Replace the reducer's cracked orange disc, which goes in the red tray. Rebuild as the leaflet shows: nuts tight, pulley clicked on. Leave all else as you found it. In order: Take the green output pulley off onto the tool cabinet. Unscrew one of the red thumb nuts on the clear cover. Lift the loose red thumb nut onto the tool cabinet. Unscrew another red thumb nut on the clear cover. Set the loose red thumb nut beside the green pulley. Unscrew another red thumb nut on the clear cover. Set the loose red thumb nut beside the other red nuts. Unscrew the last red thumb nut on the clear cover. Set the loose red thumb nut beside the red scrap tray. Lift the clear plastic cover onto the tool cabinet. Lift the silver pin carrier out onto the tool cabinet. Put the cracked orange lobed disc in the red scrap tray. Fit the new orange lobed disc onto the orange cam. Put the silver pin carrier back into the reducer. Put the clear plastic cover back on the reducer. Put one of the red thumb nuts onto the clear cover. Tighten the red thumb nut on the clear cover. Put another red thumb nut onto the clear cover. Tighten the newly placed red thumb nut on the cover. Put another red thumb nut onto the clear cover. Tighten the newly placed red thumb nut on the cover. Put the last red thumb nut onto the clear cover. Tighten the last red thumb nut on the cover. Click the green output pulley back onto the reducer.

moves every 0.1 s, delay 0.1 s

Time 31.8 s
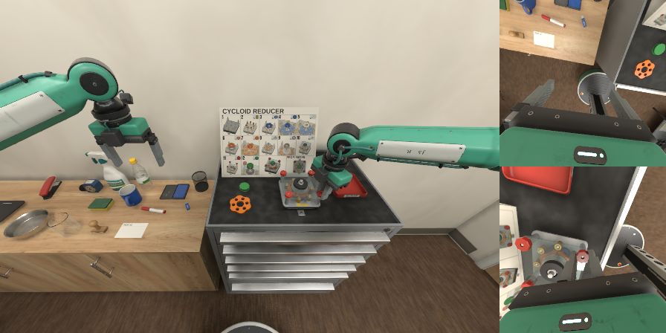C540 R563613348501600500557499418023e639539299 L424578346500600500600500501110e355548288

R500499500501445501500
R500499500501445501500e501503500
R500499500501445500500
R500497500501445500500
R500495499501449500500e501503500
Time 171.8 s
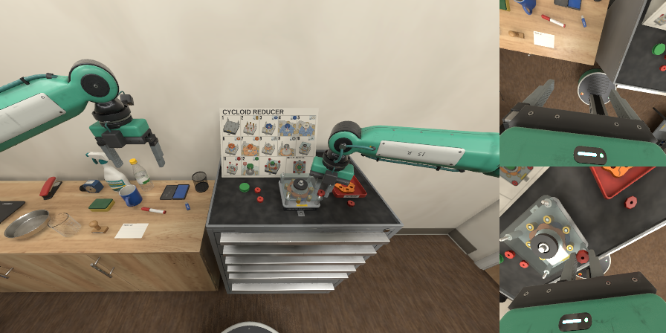C540 R563612348500600500592500460023e641544299 L424578346500600500600500501110e355549288

R500505499
R501504499
hold
hold
hold
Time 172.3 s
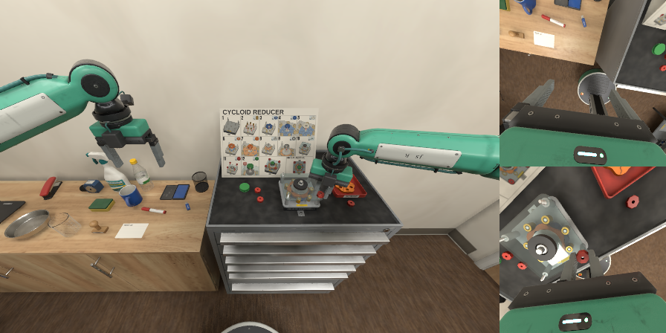C540 R564613348500600500592500460023e641544299 L424578346500600500600500501110e355549288

R500501499500525500500e497495502
R500501499500550500500
R500501499500559500500
R501501499500560500500e497497502
R501501499500560500500
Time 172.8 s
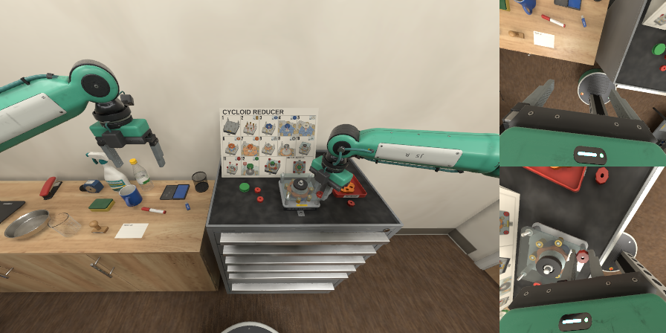C540 R563613348500600500534500406023e640542299 L424578346500600500600500501110e355549288

R500501499499560500500
R500501499499560500500e498496502
R500501499499560500500
R500501499499559500500
R500501499500559500500e498496501
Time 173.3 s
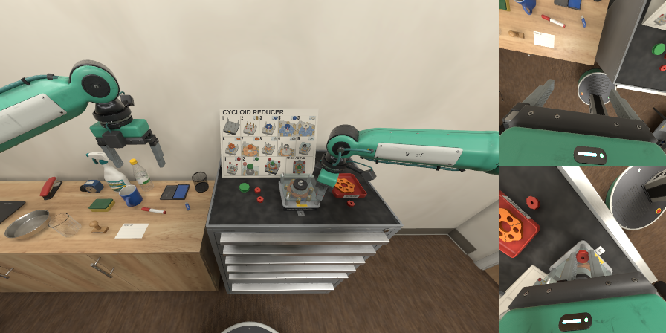C540 R564614348501600500430500429023e640541299 L424579346500600500600500501110e355549288

R500501499500560501500
R500501499499560501500e498496501
R500501499499560501500
R500501499499560500500
R500501499499560500500e497496502
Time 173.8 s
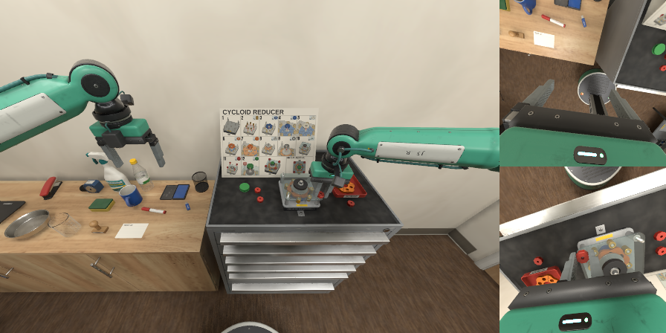C540 R564614348500600500402500522023e639539299 L424578346500600500600500501110e355549288

R500501499500559500500
R500501499500559500500e498494501
R500501499500559501500
R500501499499555500500
R500501499499548501500e498496501
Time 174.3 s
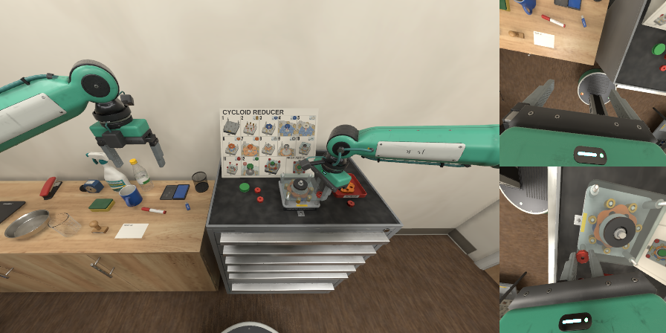C540 R564614348501600500485500599023e638536299 L424579346500600500600500501110e355549288

R500501499500530501500
R500501499500512500513
hold
hold
hold
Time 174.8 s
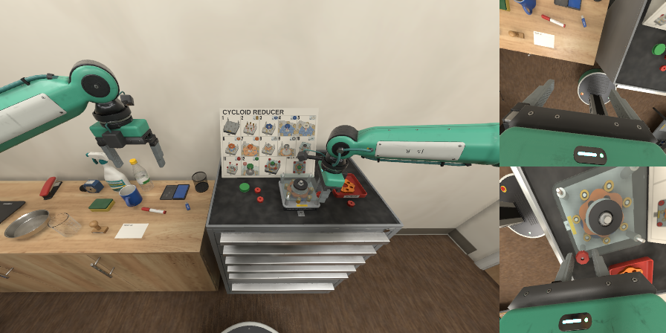C540 R563614348500600500512500599036e638535299 L424579346500600499600500501110e355549288

R501498499500496500500
R501499499500475500500
R500499499500453500500
R500499499501443500500e501506501
R500499499501441500500
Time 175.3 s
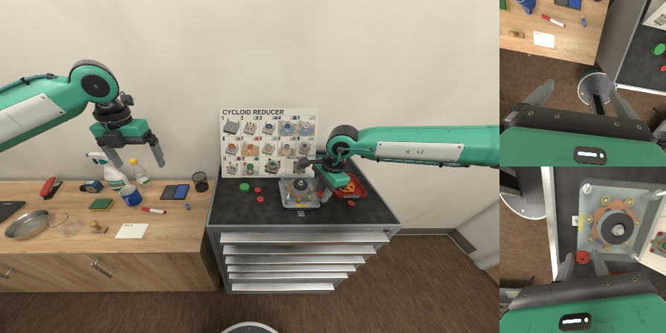C540 R564614348500600500455500589036e638537299 L424579346500600500600500501110e355549288

R500499498500441500500e501504501
R500500499500441500500
R500500499501441500500e501505501
R500499499501441500500
R500499499500441500500e501504501
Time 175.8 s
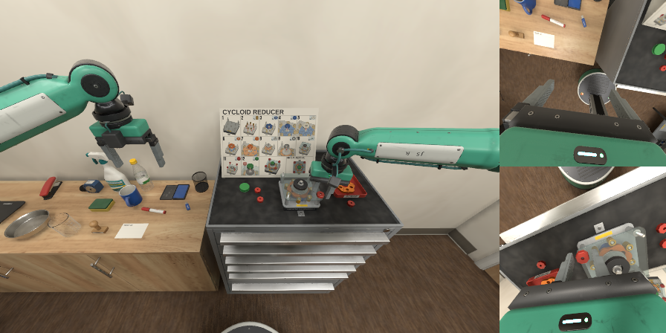C540 R563614348500600500400500498036e639539299 L424578346500600500600500501110e355549288

R501500499500441500500
R500499499501441500500e500503501
R500499499501440500500
R500499499500440500500e499502502
R500500499500441500500
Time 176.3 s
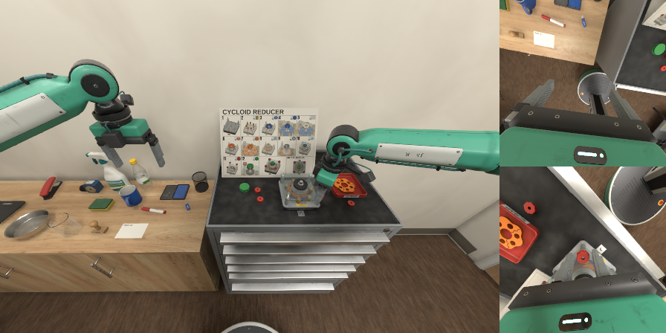C540 R564614348500600500459500409036e640541299 L424578346500600500600500501110e355549288

R500499499500441500500
R501499498500441500500e500504501
R501499499501441500500
R500499499501441501500e501503500
R500500499500441500500
